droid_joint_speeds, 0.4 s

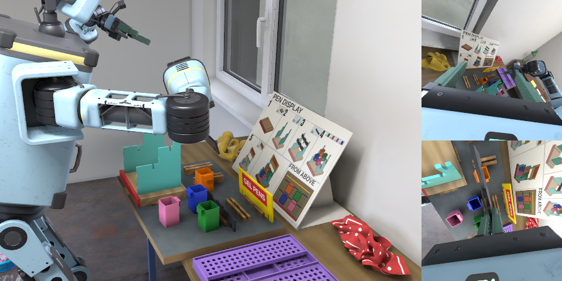R joints 106 46 -84 123 -105 87 -12, 456 -164 285, 33 6 -94, 95 -2 32, 4. L joints 40 69 17 138 -82 60 33, 391 249 505, 65 -69 -31, -57 -72 40, 110. Torso joints 474. Base. Camera -66 -1401 804, 38 85 -38, 92 -40 1

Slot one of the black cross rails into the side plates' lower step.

[0.14, -0.41, 0.16, 0.18, 0.31, 0.17, 0.60, 1.00, 0.00, 0.00, 0.00, 0.00, 0.00, 0.00, 0.00, 0.00, 0.000, 0.000, 0.000, 0.000]
